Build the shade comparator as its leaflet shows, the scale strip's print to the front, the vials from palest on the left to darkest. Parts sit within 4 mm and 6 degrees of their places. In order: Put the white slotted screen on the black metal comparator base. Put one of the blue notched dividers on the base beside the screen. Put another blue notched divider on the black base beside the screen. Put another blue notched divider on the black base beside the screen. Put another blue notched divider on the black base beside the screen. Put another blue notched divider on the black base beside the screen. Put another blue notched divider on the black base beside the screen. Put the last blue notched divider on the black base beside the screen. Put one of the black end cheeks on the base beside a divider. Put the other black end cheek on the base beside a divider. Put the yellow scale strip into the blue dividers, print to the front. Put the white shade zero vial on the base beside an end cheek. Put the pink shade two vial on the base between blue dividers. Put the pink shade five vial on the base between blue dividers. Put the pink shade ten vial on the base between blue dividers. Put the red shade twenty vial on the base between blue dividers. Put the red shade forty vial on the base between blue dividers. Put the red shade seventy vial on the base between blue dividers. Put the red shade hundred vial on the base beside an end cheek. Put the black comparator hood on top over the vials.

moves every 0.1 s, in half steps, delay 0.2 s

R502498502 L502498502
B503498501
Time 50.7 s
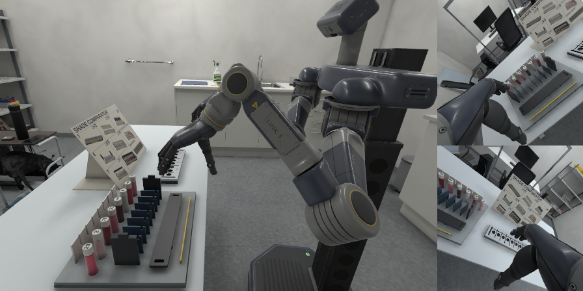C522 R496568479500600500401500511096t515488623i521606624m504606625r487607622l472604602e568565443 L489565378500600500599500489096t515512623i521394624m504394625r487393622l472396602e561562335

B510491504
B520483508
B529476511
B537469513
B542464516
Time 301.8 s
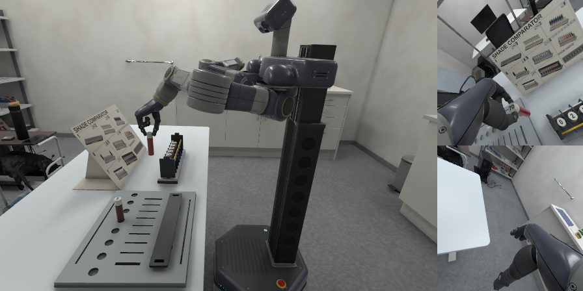C522 R511568660500600500422500563096t515488623i521606624m504606625r487607622l472604602e489521587 L441572466501600501600499503009t515471624i516439625m507455564r490458556l478459551e496519392

L519504603e450494587
L517504601e455498593
L517506601e461502597
L519510601e467508601
L519512601e475510601
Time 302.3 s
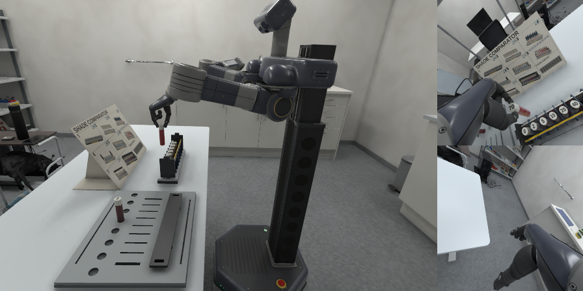C522 R511568660500600500422500563096t515488623i521606624m504606625r487607622l472604602e489521587 L445574496501600501600499503009t515471624i516439625m507455564r490458556l478459551e482518417

L519514601e483512602
L519520597e489518598
L518526591e497518594
L514530574
L511532554
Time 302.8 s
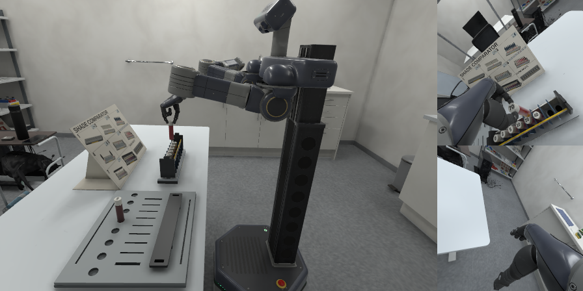C522 R511568660500600500422500563096t515488623i521606624m504606625r487607622l472604602e489521587 L450579524501600500600499503009t515471624i516439625m507455564r490458556l478459551e478522445

L507528530
L506524512
L504514502
hold
L502498498
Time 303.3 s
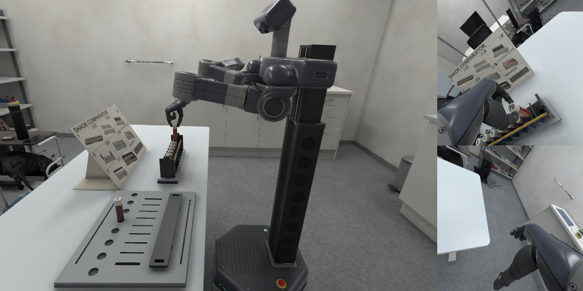C522 R511568660500600500422500563096t515488623i521606624m504606625r487607622l472604602e489521587 L451587532501600501600499503009t515471624i516439625m507455564r490458556l478459551e478527454

hold
L502500498
L502510498
L500522496500500498500
L500536496
L500546496e498522500
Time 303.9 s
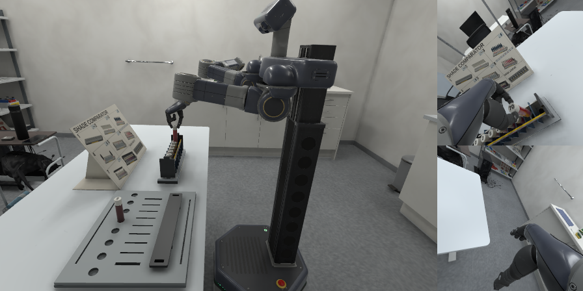C522 R511568660500600500422500563096t515488623i521606624m504606625r487607622l472604602e489521587 L451589532501600501600499503009t515471624i516439625m507455564r490458556l478459551e478528454

L502548498e500520506
L502544498e500522504
L504534498e500520504
L502522498e500510502
L502512498
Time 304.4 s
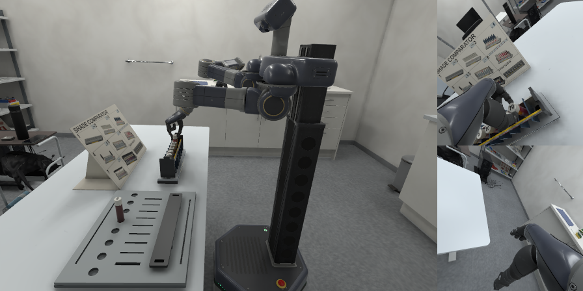C522 R511568660500600500422500563096t515488623i521606624m504606625r487607622l472604602e489520587 L451602532502600501600498503009t515471624i516439625m507455564r490458556l478459551e478534454

L502500498
hold
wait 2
Lt501490497i501508497m500500499r499499500l500499500
L502500498
L502502498
